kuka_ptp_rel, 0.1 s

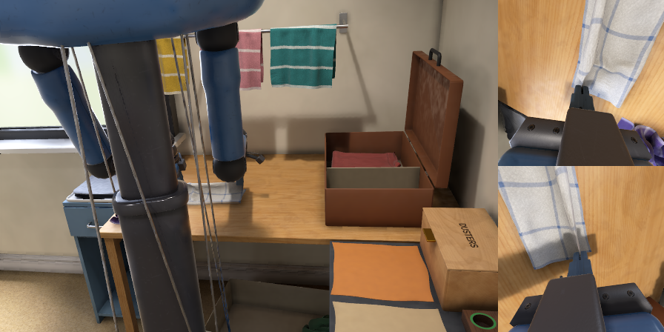R joints 11 -9 101 2 -73 -87, 451 -278 817, 34 -2 -94, 91 -24 33, 2. L joints -32 12 77 -2 -70 -74, 513 -46 817, 31 -15 -94, -91 25 -34, 2. Torso joints 749. Base. Camera -1080 -116 1516, 92 -12 -38, -16 -98 -8

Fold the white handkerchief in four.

R: PTP_REL {A1 -0.04, A2 0.62, A3 -1.57, A4 0.00, A5 0.95, A6 0.00}
R: GRIP(0.0)
L: PTP_REL {A1 0.16, A2 0.92, A3 -2.25, A4 0.04, A5 1.34, A6 -0.12}
L: GRIP(0.0)
